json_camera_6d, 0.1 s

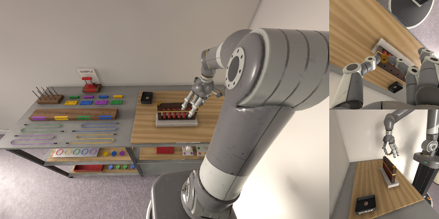R 200 -31 749, 0 66 76, -81 44 -39, 20, tips 0 -22 176, 30 99 175, 0 21 177, -30 95 176. Base. Camera 774, 0 -65 -76
{"arm": {"position": [0.200, -0.031, 0.749], "rotation": [0.586, 0.613, -0.529, -0.810, 0.441, -0.386], "gripper": 0.020, "thumb": [0.000, -0.022, 0.176], "index": [0.030, 0.099, 0.175], "middle": [0.000, 0.021, 0.177], "ring": [-0.030, 0.095, 0.176]}, "base": [0.000, 0.000, 0.000]}

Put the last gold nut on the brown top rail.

{"arm": {"position": [0.206, -0.067, 0.752], "rotation": [0.736, 0.513, -0.442, -0.677, 0.554, -0.484], "gripper": 0.005, "thumb": [0.000, -0.015, 0.174], "index": [0.030, 0.098, 0.176], "middle": [0.000, 0.010, 0.173], "ring": [-0.030, 0.095, 0.176]}, "base": [0.000, 0.000, 0.000]}
